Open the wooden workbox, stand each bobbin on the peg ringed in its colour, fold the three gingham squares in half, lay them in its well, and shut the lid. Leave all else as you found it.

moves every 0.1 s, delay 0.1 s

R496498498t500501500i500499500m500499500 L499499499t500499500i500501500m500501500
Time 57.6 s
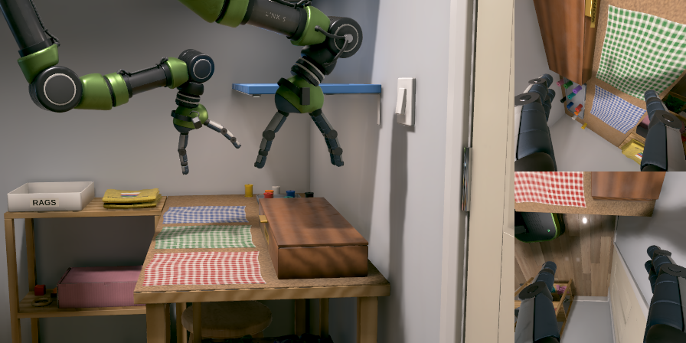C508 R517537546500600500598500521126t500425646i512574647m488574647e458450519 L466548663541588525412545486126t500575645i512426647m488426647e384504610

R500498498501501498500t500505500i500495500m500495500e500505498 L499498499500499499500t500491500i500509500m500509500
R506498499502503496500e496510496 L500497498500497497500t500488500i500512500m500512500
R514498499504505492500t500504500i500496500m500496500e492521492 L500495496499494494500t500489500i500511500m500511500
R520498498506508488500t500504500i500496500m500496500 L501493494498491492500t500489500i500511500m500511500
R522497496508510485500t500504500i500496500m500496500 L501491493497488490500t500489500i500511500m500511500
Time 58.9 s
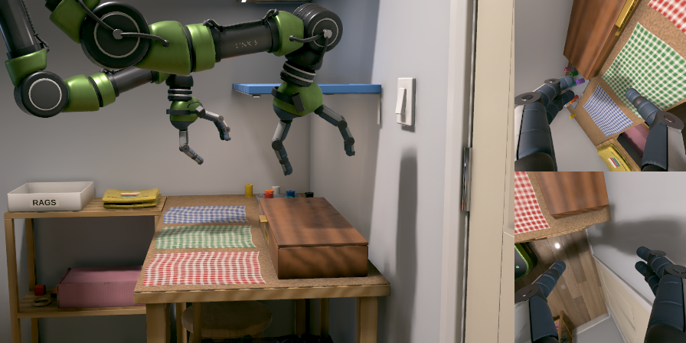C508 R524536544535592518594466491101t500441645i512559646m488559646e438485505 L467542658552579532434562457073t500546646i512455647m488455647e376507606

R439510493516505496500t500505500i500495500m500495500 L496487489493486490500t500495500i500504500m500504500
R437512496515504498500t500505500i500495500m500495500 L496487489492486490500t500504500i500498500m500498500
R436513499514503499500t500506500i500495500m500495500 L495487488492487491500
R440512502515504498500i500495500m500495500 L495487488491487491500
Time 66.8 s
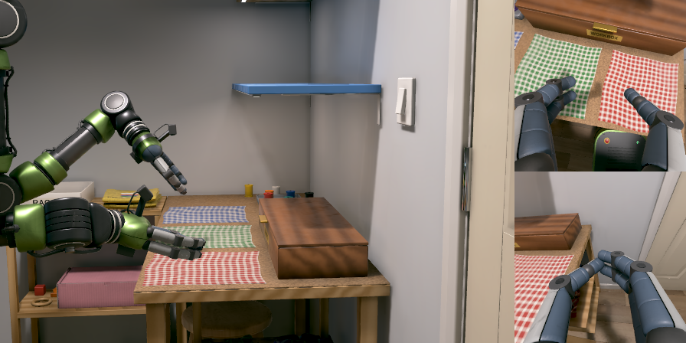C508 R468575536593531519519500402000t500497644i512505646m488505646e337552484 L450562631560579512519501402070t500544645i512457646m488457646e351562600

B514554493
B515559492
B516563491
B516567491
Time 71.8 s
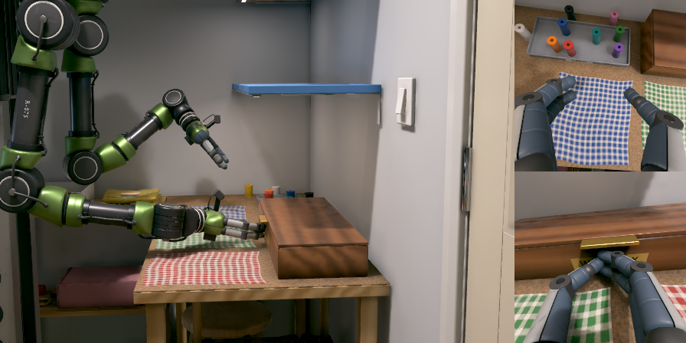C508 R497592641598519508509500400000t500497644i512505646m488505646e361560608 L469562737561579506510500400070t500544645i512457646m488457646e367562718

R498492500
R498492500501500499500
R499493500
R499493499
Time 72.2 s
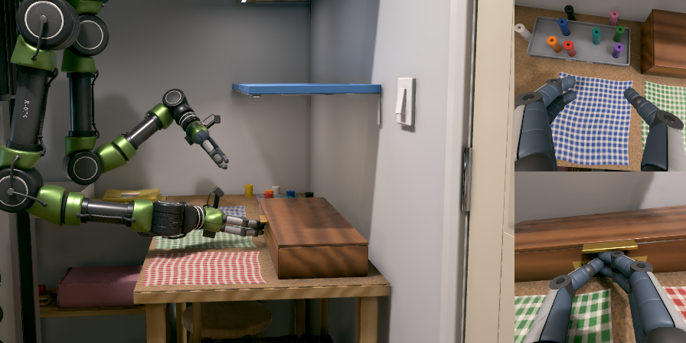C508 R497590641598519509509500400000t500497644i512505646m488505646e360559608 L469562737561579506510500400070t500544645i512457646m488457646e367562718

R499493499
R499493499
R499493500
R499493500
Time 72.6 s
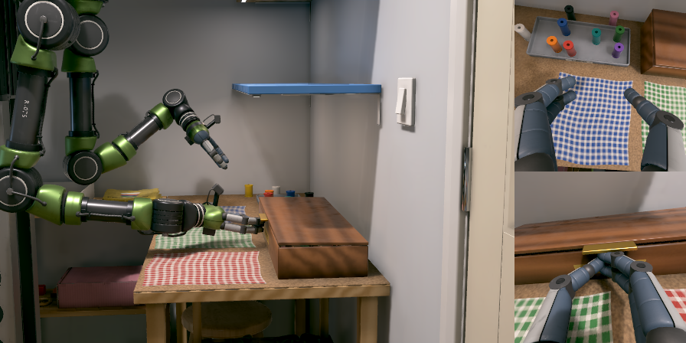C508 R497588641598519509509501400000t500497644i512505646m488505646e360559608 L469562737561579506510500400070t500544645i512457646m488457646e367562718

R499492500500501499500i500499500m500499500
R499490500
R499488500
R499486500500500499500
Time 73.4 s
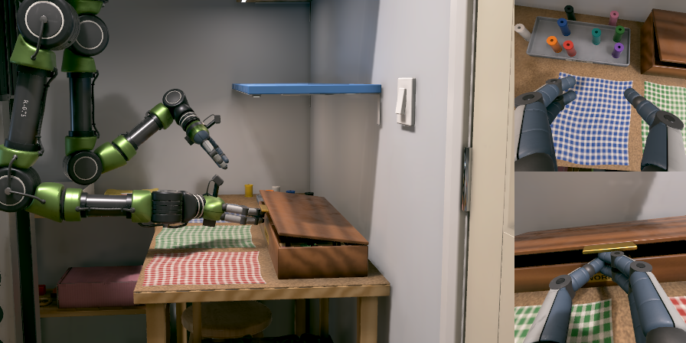C508 R497582641598517508508500400000t500497644i512505646m488505646e359559608 L469562737561579506510500400070t500544645i512457646m488457646e367562718

R506474500
R508474500500500497500
R510474500
R510476500500500498500
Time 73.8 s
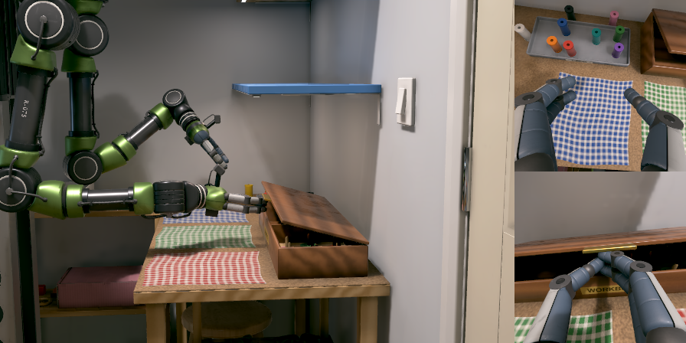C508 R499574641599515508508500400000t500497644i512505646m488505646e360559608 L469562737561579506510500400070t500544645i512457646m488457646e367562718

R511478500500500498500
R509482501500500498500
R508486501
hold
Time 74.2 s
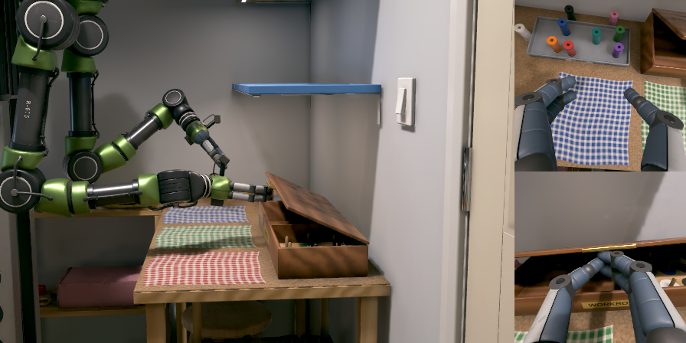C508 R502568641599513508508500400000t500497644i512505646m488505646e363560608 L469562737561579506510500400070t500544645i512457646m488457646e367562718

R502495500
hold
hold
hold
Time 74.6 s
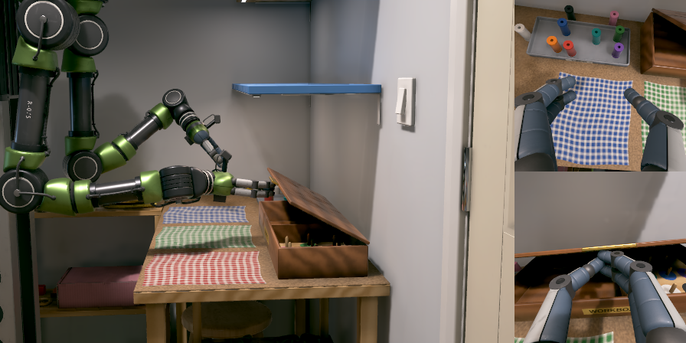C508 R503566641599512508508500400000t500497644i512505646m488505646e364560609 L469562737561579506510500400070t500544645i512457646m488457646e367562718

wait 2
R503495501500499499500
R507490501500499498500m500498499
R512484502500499497500
R517479502500500496500
R521476502500500496500
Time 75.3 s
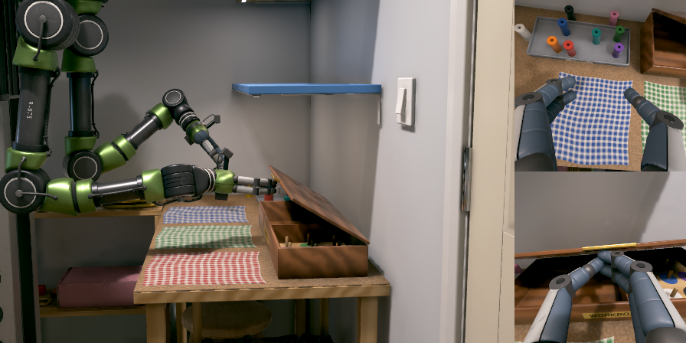C508 R505564642599511509509500400000t500497644i512505646m488505646e365561609 L469562737561579506510500400070t500544645i512457646m488457646e367562718

R524475502501500496500
R527475503501500496500
R529476503501500495500
R530478503500500495500
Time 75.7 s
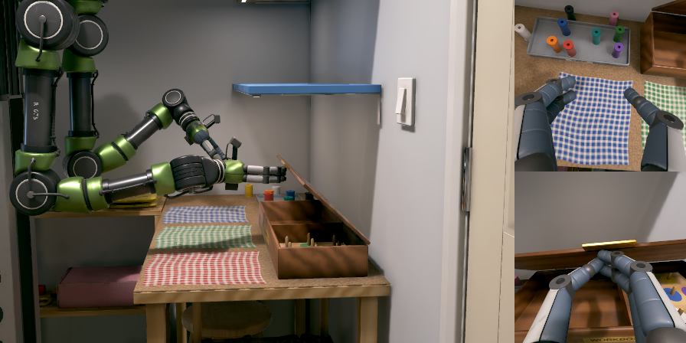C508 R511556642599506508508500400000t500497644i512505646m488505646e372562610 L469562737561579506510500400070t500544645i512457646m488457646e367562718

R530478502500500495500
R531480502500500495500
R531482502500500495500
R531484502501500495500t500500499
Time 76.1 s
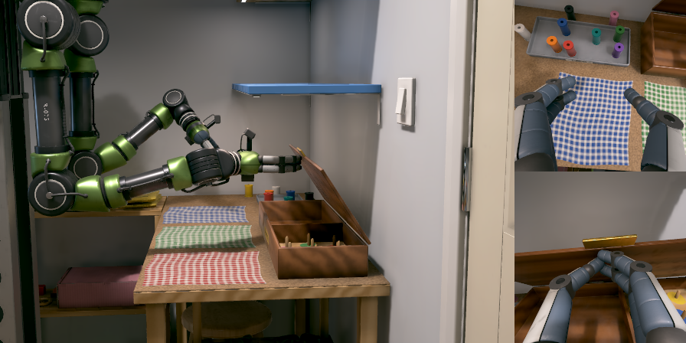C508 R521550643600501508508500400000t500497644i512505646m488505646e382562611 L469562737561579506510500400070t500544645i512457646m488457646e367562718

R529486502501500495500
R528489502501500496500
R526490502500500496500t500501500
R523492502
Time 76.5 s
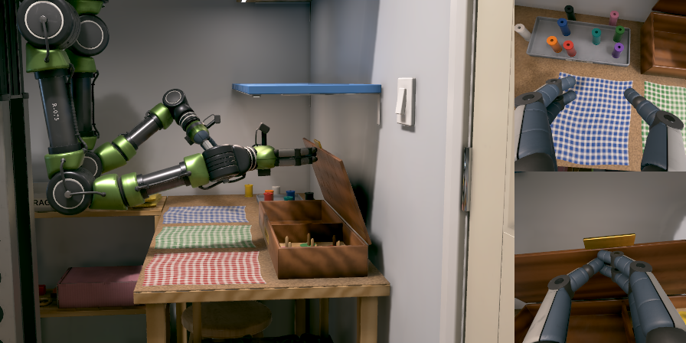C508 R530546644600496509509500400000t500496644i512505646m488505646e392562612 L469562737561579506510500400070t500544645i512457646m488457646e367562718

R521493501500500498500
R518495501
R516495501
R513497501
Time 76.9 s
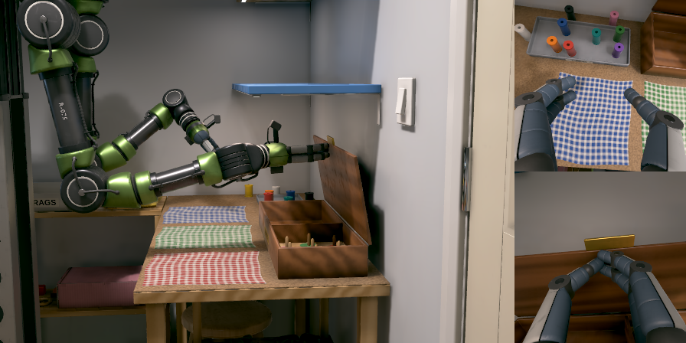C508 R538543645599493509509500400000t500497644i512505646m488505646e400560613 L469562737561579506510500400070t500544645i512457646m488457646e367562718

R511497501
R507498500
hold
hold
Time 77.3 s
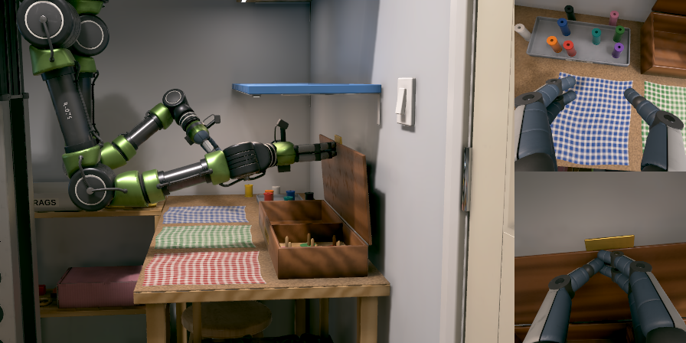C508 R542543645599493509509500400000t500497644i512505646m488505646e403560613 L469562737561579506510500400070t500544645i512457646m488457646e367562718

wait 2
R500500500
R503500500
R505500500
R507500500
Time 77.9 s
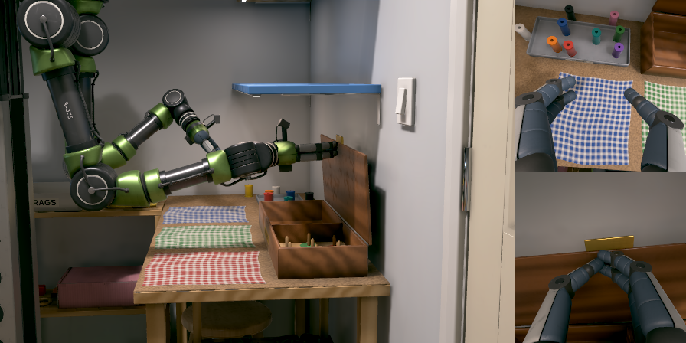C508 R543543645599493509509500400000t500497644i512505646m488505646e404560613 L469562737561579506510500400070t500544645i512457646m488457646e367562718

R507499500
R507498501
R507498501
R507499501
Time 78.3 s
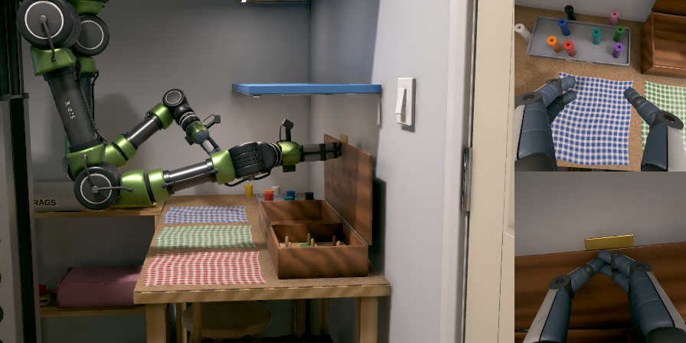C508 R545543645599493508509500400000t500497644i512505646m488505646e406559613 L469562737561579506510500400070t500544645i512457646m488457646e367562718

R507499500
R507499500
R507499500
R507499500
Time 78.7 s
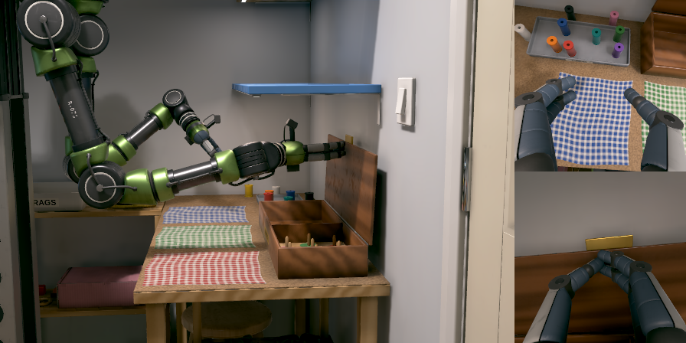C508 R547543645599493508509500400000t500497644i512505646m488505646e408559614 L469562737561579506510500400070t500544645i512457646m488457646e367562718

R507499500
R507500500
R507500501
R506500501
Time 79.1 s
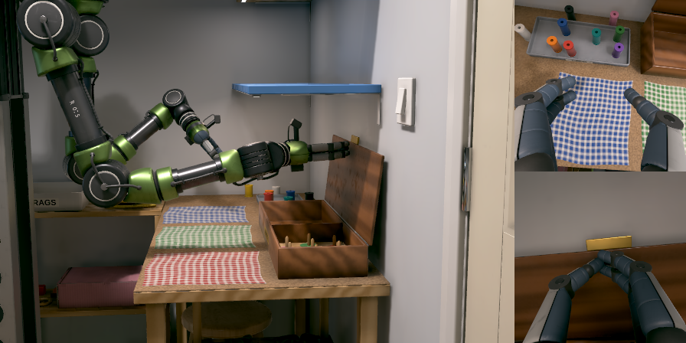C508 R550543646599493509509500400000t500497644i512505646m488505646e411558614 L469562737561579506510500400070t500544645i512457646m488457646e367562718

R498499500
hold
hold
R499499500
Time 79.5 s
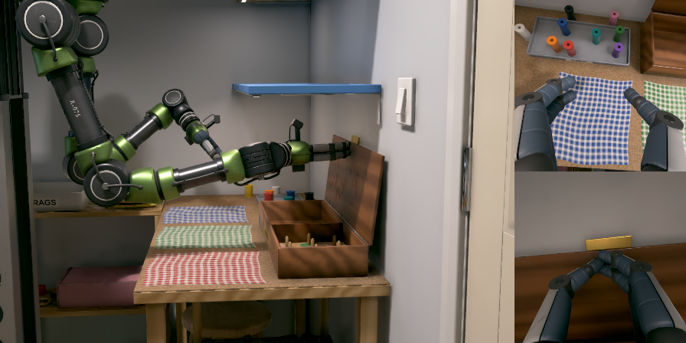C508 R550543646599493508508500400000t500497644i512505646m488505646e411558614 L469562737561579506510500400070t500544645i512457646m488457646e367562718

hold
hold
R490501496499500503500t500499500i500500499m500501500
R480504491499500507500t500482505i500517504m500517505
R466509483499500512500t500457507i500537506m500537506
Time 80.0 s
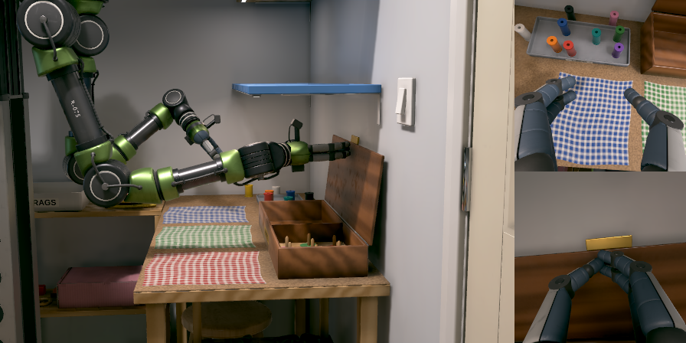C508 R550543646599493509509500400000t500496644i512505646m488505646e410558614 L469562737561579506510500400070t500544645i512457646m488457646e367562718

R456512477499500516500t500442502i500553502m500553502
R454514472498500519500t500453498i500544499m500545499
R457515470498500521500t500469494i500533494m500534494
R463517468498501522500
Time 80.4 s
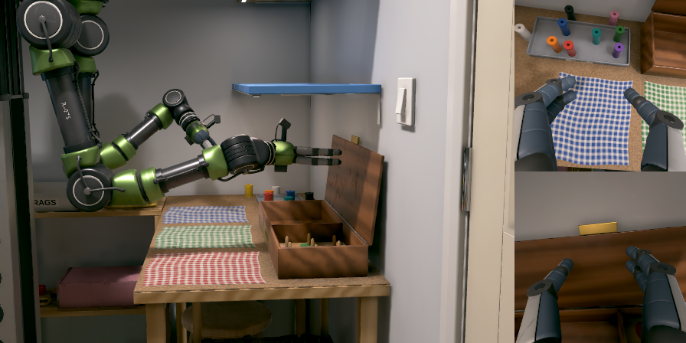C508 R537547638599511509509500400103t500438649i512557650m488558651e398561612 L469562737561579506510500400070t500544645i512457646m488457646e367562718

R467517467498501522500
R469517466498501522500t500498499i500504499m500503499
R470517465498500523500
R472517464498500523500
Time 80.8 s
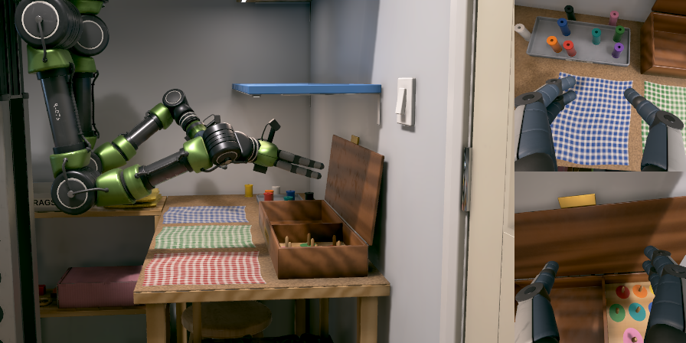C508 R528552630595531508509500400124t500428646i512570647m488570647e394561611 L469562737561579506510500400070t500544645i512457646m488457646e367562718

R475516463498500522500
R479516462498501522500
R482517461498501522500
R486517460498501523500
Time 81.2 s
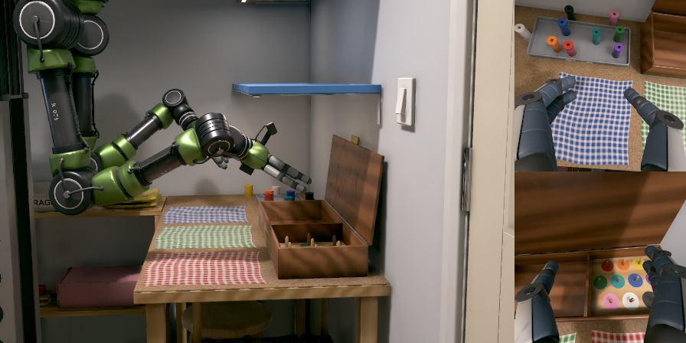C508 R519559617583555507509500400125t500428646i512571647m488571647e396561608 L469562737561579506510500400070t500544645i512457646m488457646e367562718

R490517460498500522500
R494514465499500519500
R497511472499500515500
R499507482499500510500
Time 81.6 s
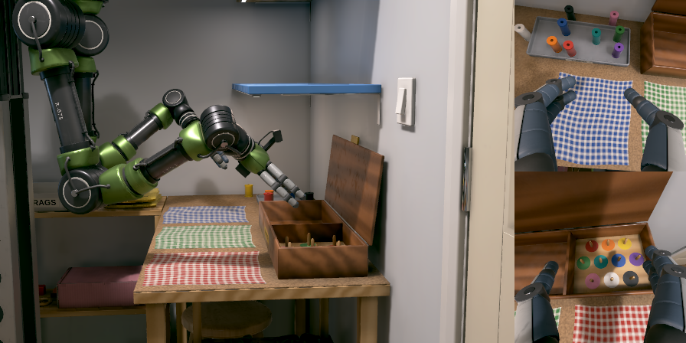C508 R516564606571570506509500400125t500428646i512571647m488571647e402560606 L469562737561579506510500400070t500544645i512457646m488457646e367562718

hold
hold
hold
hold
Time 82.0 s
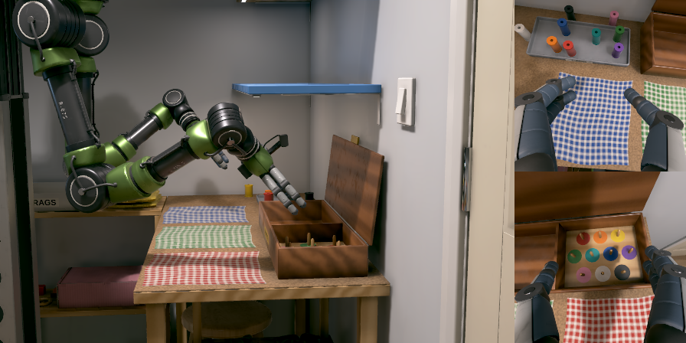C508 R516566602564576505509500400125t500428646i512571647m488571647e406559604 L469562737561579506510500400070t500544645i512457646m488457646e367562718

R498501510500501500500t500504500i500496500m500496500
R498502521500501501500t500512500i500488500m500488500
R497504538i500488500
R496505550500502502500t500511500i500489500m500489500
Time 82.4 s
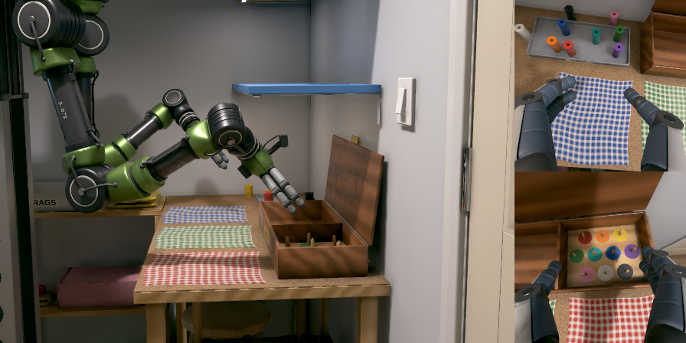C508 R516567605564577505508500400109t500436646i512563647m488562647e405559605 L469562737561579506510500400070t500544645i512457646m488457646e367562718

R495506559500502502500t500511500i500489500m500489500
R495506563500502503500t500511500i500489500m500489500
R495506564t500511500i500489500m500489500
R496505564500502502500t500511500i500489500m500489500
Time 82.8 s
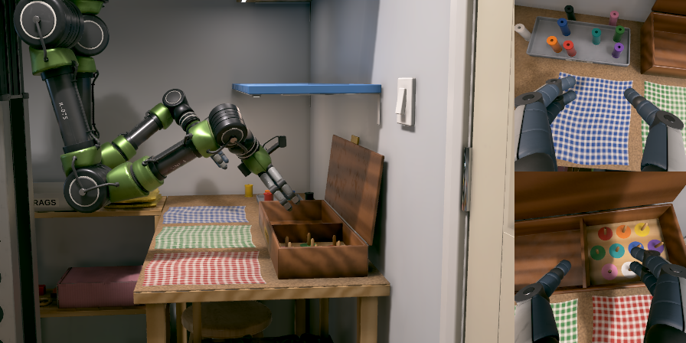C508 R514569623562579503506499400083t500449646i512549647m488550647e403560609 L469562737561579506510500400070t500544645i512457646m488457646e367562718

R496505564501502502500t500511500i500488500m500489500
R496505564501502502500t500511500i500488500m500488500
R496504565501501503500t500503500i500498500m500498500
R496503565500501503500t500512498i500491499m500491499
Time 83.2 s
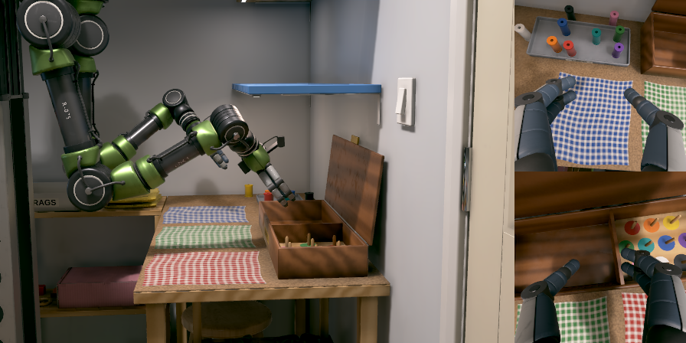C508 R513571645559580502503500400056t500463646i512536647m488536647e402560614 L469562737561579506510500400070t500544645i512457646m488457646e367562718

R497502565500502502500t500503499i500498499m500498499
R498503565500502502500t500512497i500490498m500490498
R499502565501502502500t500499500i500499500m500499500
R500501565501501502500t500498501
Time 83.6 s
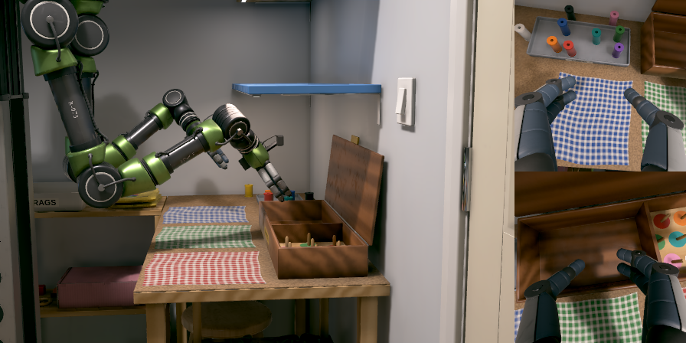C508 R513572662558582500501499400042t500471644i512530646m488530646e405559618 L469562737561579506510500400070t500544645i512457646m488457646e367562718

R501501565501501502500
R502501565500501502500
R504501565500501502500
R504501565500501502500
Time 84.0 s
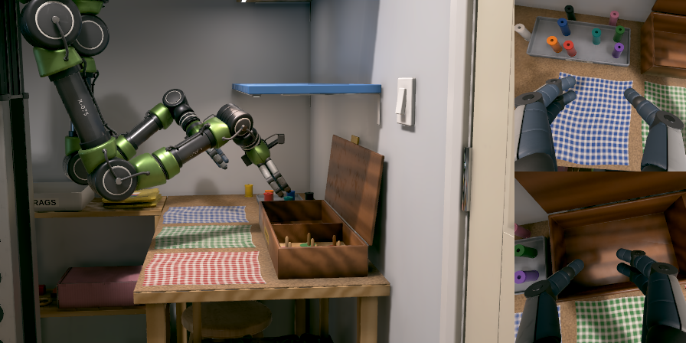C508 R513573685555583499500499400047t500467645i512531646m488532646e412556628 L469562737561579506510500400070t500544645i512457646m488457646e367562718

R505502564501501502500
R506502563501502502500
R508504562501502502500
R509506561501502502500
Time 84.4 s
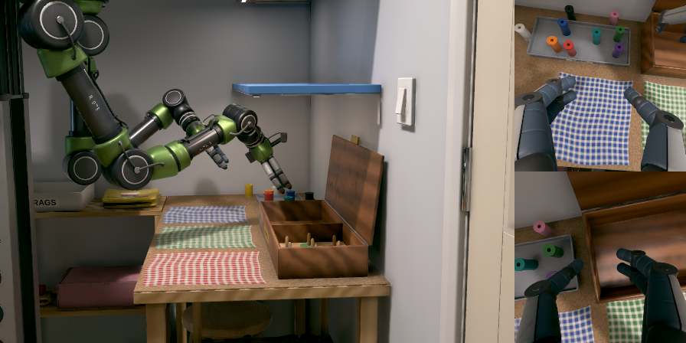C508 R515574702553585499498500400047t500467645i512531646m488532646e417552635 L469562738561579506510500400070t500544645i512457646m488457646e367562718

R512509561501502502500
R514511558501502502500
R514512551500502502500
R512510539500502502500
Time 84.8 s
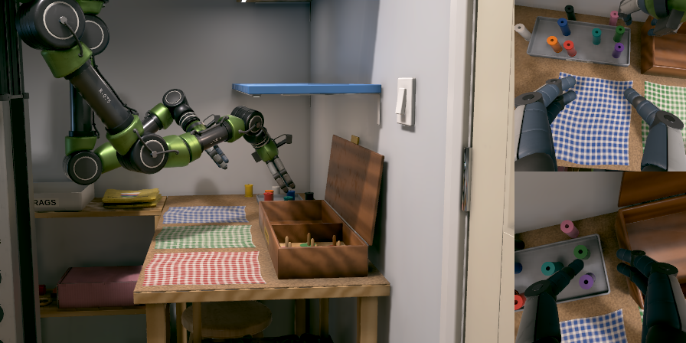C508 R519577721551586497495500400047t500467645i512531646m488532646e425544647 L469562738561579506510500400070t500544645i512457646m488457646e367562718

R508506525
hold
hold
hold
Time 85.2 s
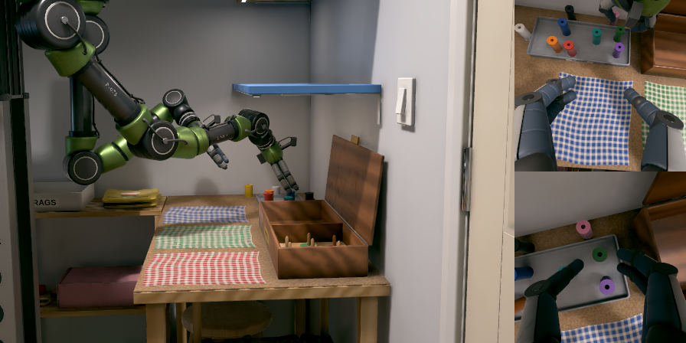C508 R522579730550587496494499400047t500467645i512531646m488532646e430537655 L469562738561579506510500400070t500544645i512457646m488457646e367562718

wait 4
R499499498
hold
hold
hold
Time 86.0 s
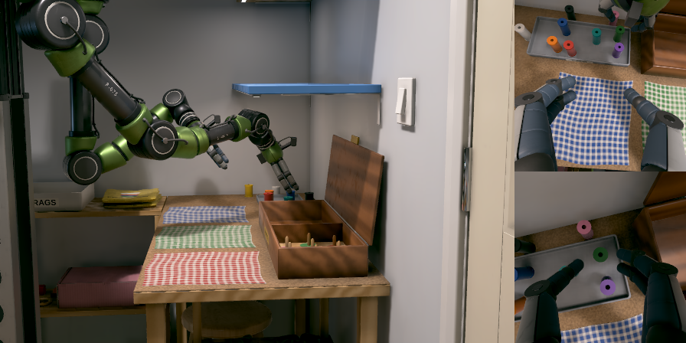C508 R522579730550587497494500400047t500467645i512531646m488532646e430537655 L469562738561579506510500400070t500544645i512457646m488457646e367562718

R501503499
R502508499
R505516499
R506522498
R507525498501500500500
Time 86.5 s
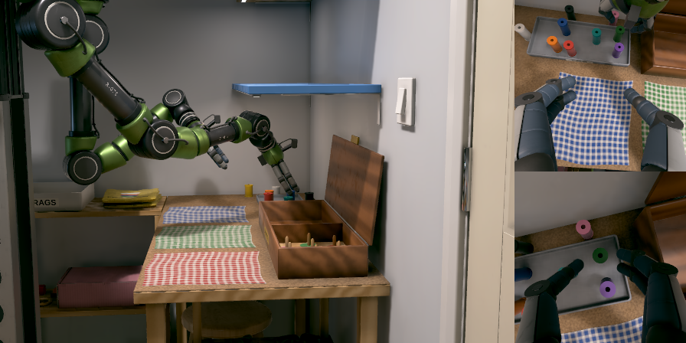C508 R523581730550587497494499400047t500467645i512531646m488532646e430536655 L469562738561579506510500400070t500544645i512457646m488457646e367562718

R507526498
R506523499
R505518499
R503511499
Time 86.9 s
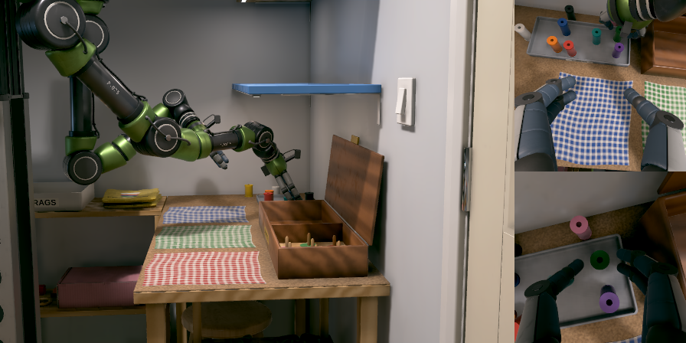C508 R525589729550587497494500400047t500467645i512531646m488532646e432535655 L469562738561579506510500400070t500544645i512457646m488457646e367562718

hold
hold
hold
hold
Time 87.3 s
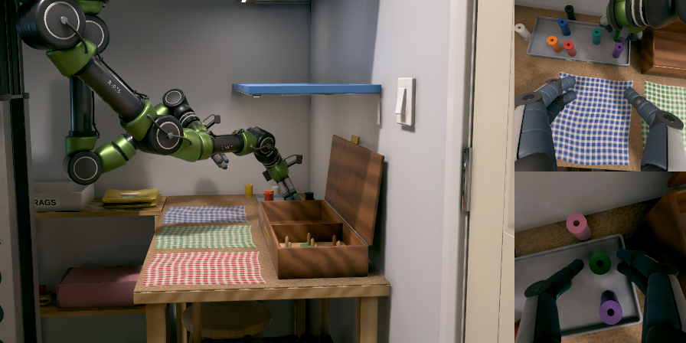C508 R526592729550587497494500400047t500467645i512531646m488532646e433534656 L469562738561579506510500400070t500544645i512457646m488457646e367562718

Rt500505500i500496500m500495500
hold
Rt500505500i500496500
Rt500505500i500496500m500496500
Rt500505500i500496500m500496500
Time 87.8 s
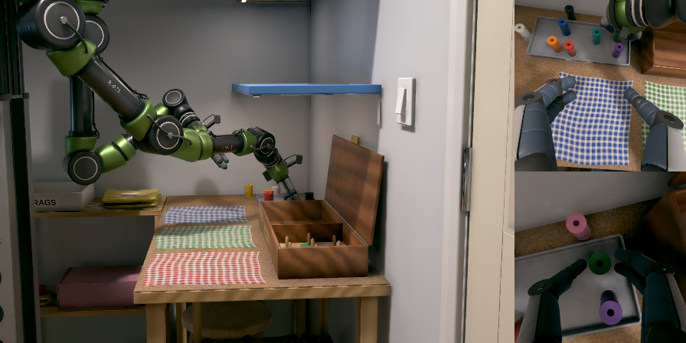C508 R526592729550587497494500400037t500473645i512527646m488527646e433534656 L469562738561579506510500400070t500544645i512457646m488457646e367562718

Rt500505500i500496500m500496500
Rt500505500i500496500m500496500
Rt500505500i500496500m500496500
Rt500505500i500496500m500496500
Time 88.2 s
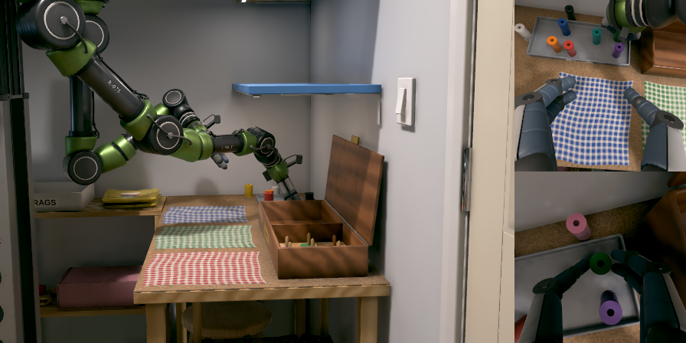C508 R526592729550587497494500400027t500478645i512523646m488523646e433534656 L469562738561579506510500400070t500544645i512457646m488457646e367562718

Rt500505500i500496500m500496500
Rt500499500i500496500m500501500
Rt500503499i500499500m500498500
Rt500507497i500497499m500495499
Rt500511496i500495498m500493498
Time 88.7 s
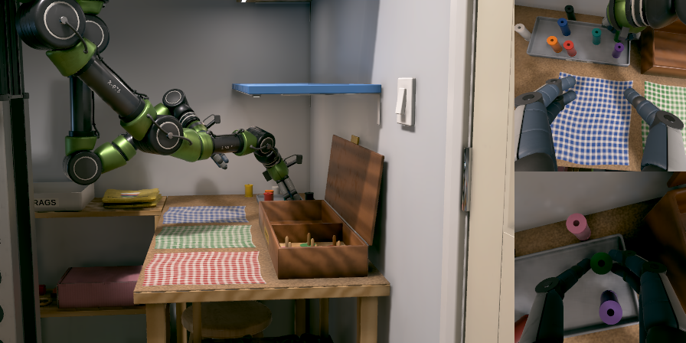C508 R526592729550587497494500400023t500480646i512520647m488521647e433534656 L469562738561579506510500400070t500544645i512457646m488457646e367562718

Rt500508497i500495498m500494498
Rm500493498
Ri500494498
Rt500507498
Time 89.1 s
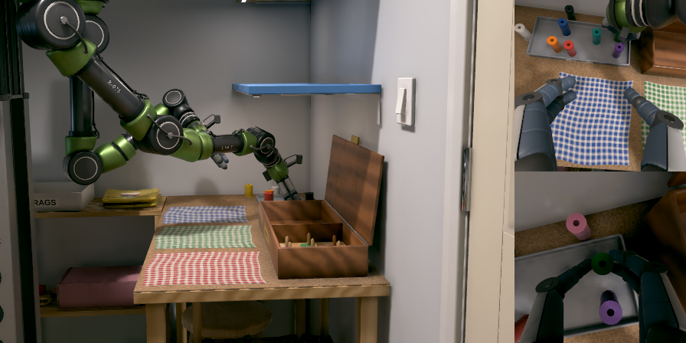C508 R526592729550587497494500400021t500482645i512520646m488521647e433534656 L469562738561579506510500400070t500544645i512457646m488457646e367562718

hold
Rt500508498
Rm500492498
R499494499
R499485499i500493498
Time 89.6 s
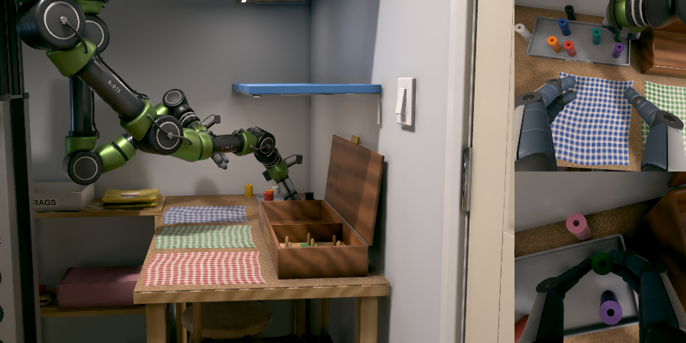C508 R526592729550587497494500400021t500482645i512520646m488521647e433534656 L469562738561579506510500400070t500544645i512457646m488457646e367562718

R498474499500500499500t500509497
R497463498
R493458492500502497500
R488457481499505493500m500491497
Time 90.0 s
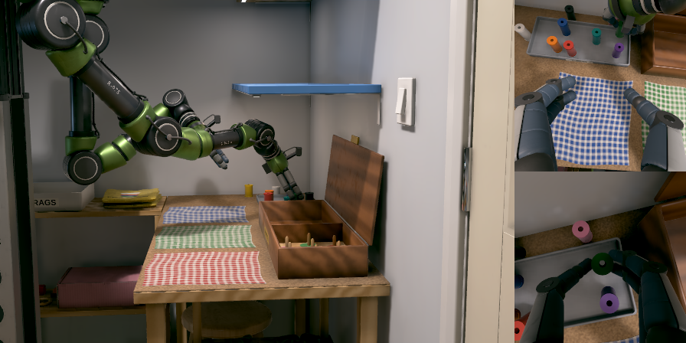C508 R525583729551586497494500400021t500482645i512520646m488521647e432535655 L469562738561579506510500400070t500544645i512457646m488457646e367562718

R485462468499508491500
R484471457499510490500t500510497
R487481451499513492500
R490489449499515494500
